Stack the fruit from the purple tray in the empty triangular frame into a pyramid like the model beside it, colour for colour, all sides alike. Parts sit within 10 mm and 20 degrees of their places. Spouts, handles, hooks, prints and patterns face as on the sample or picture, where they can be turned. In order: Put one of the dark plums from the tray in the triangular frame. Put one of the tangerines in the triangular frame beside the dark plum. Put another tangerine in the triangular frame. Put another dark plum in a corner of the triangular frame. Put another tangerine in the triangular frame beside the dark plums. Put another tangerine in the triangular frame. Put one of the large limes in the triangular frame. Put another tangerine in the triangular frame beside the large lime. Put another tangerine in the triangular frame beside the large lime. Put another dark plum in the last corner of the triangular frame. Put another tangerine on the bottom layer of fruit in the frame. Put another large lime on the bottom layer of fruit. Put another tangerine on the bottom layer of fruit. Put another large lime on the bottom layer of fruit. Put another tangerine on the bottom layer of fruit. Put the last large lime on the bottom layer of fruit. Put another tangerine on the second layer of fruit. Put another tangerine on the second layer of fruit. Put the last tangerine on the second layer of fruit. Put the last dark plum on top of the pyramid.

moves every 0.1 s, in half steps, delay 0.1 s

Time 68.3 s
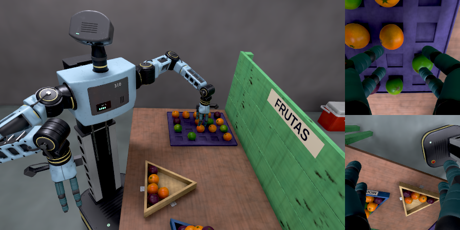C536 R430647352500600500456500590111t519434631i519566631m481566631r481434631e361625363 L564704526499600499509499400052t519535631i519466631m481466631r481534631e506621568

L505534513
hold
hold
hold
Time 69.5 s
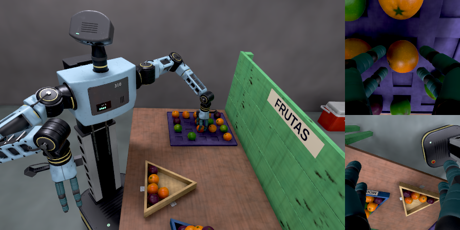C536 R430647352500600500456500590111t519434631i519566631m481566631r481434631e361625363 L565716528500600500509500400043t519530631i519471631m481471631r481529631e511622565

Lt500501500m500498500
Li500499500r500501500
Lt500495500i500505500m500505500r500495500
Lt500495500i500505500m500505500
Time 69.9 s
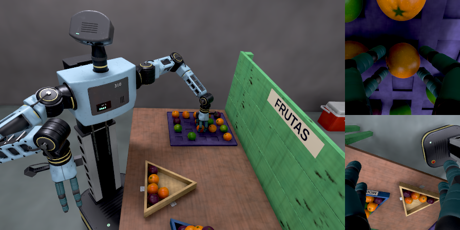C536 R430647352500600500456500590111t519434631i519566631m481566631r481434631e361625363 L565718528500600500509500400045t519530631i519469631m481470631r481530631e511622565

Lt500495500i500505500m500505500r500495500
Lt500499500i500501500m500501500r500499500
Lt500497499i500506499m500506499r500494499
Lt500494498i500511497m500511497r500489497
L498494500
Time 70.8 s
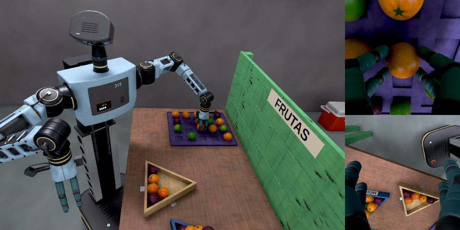C536 R430647352500600500456500590111t519434631i519566631m481566631r481434631e361625363 L565712527501600500509500400035t519525630i519474631m481474631r481526631e508622567

L458416432503484508500e498498502
L446434411505476511500e517504490
L438454394505470513500
L434470387507468515500
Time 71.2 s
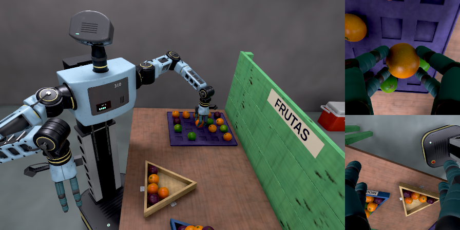C536 R430647352500600500456500590111t519434631i519566631m481566631r481434631e362625363 L557699515496600502520503402035t519525630i519474631m481474631r481526631e509622566

L432484385507468515500
L430490385507468515500
L430494385509468515500
L429496383509468515500
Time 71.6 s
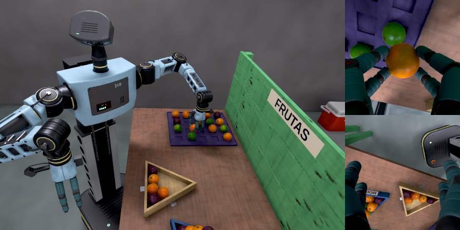C536 R430647352500600500456500590111t519434631i519566631m481566631r481434631e361625363 L544696492486599505541510409035t519525630i519474631m481474631r481526631e521620557

L429498383509468515500
L429498383509468513500
L430496385511468513500e566492392
L430496385511468513500e559490381
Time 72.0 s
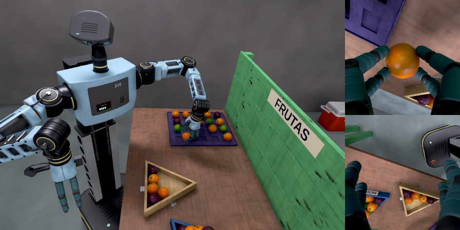C536 R430647352500600500456500590111t519434631i519566631m481566631r481434631e361625363 L532696472477597508556520420035t519525630i519474631m481474631r481526631e534620540

L430496385513468513500
L428498385513468513500
L428500385513468511500
L430504385513470511500
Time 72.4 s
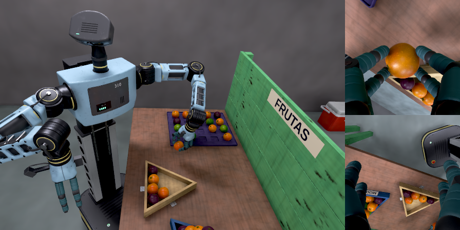C536 R430647352500600500456500590111t519434631i519566631m481566631r481434631e361625363 L522695454469595511567530432035t519525630i519474631m481474631r481526631e542619518

L430512385513470511500
L432524389511474511500
L439550402507480507500
L451572423504488504500
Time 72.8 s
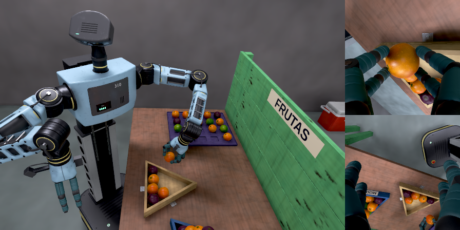C536 R430647352500600500456500590111t519434631i519566631m481566631r481434631e361625363 L510698434461591513575540447035t519525630i519474631m481474631r481526631e541623496

L470582453e478540430
L486578481
L494562497
L498544502
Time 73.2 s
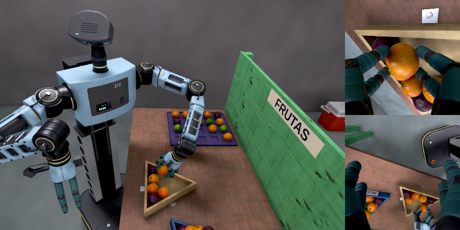C536 R430648352500600500456500590111t519434631i519566631m481566631r481434631e361624363 L505712425459590513576541450035t519525630i519474631m481474631r481526631e538630487

L500524502
hold
hold
hold
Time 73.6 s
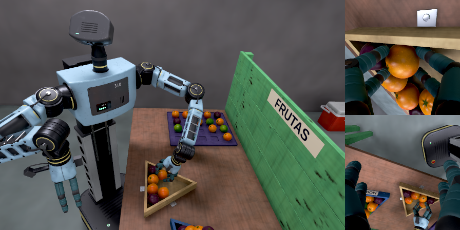C536 R430647352500600500456500590111t519434631i519566631m481566631r481434631e361624363 L505716425460591513576541450035t519525630i519474631m481474631r481526631e538631486

hold
hold
L500498504
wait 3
Lt500497500i500506499m500507499r500493499
L500500502t500499500i500502500m500502500r500498500
Lt500501500i500499500m500499500r500501500
Lt500503500i500497500m500497500r500503500
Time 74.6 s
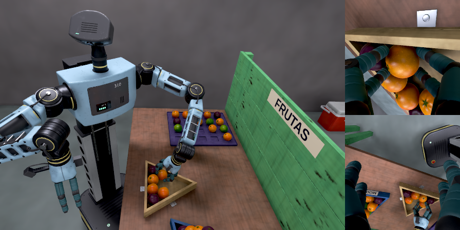C536 R430647352500600500456500590111t519434631i519566631m481566631r481434631e361624363 L505716425460591512576541450038t519527631i519473631m481473631r481527631e538631486

hold
hold
L502496502
L508480501
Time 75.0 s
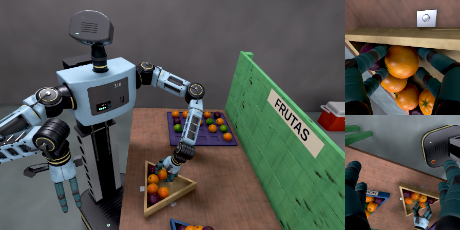C536 R430647352500600500456500590111t519434631i519566631m481566631r481434631e361624363 L505716425460591512576541450042t519529631i519471631m481471631r481529631e538631486

L518460500
L531438509500498498500
L546424524502496496500t500505500i500495500m500495500r500505500
L555430553503490490500t500506500
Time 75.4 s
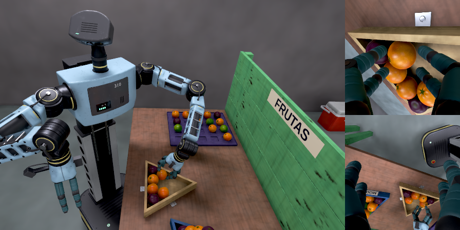C536 R430648352500600500456500590111t519434631i519566631m481566631r481434631e361624363 L510707427461591512577540451044t519530631i519470631m481470631r481530631e540626490

L561442582501486484500m500495500
L559460604502484482500
L556472614502482482500
L553484618502480482500i500499500r500501500
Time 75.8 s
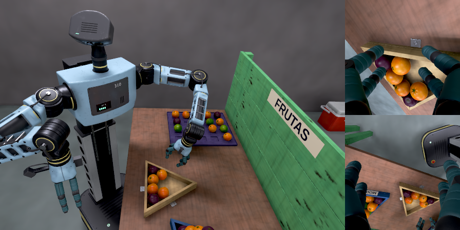C536 R430647352500600500456500590111t519434631i519566631m481566631r481434631e361624363 L521698442469595509585532459052t519535631i519466631m481466631r481534631e542620509

L551488619502480480500
L549492621502480480500
L547494621502480480500
L549496621500480480500
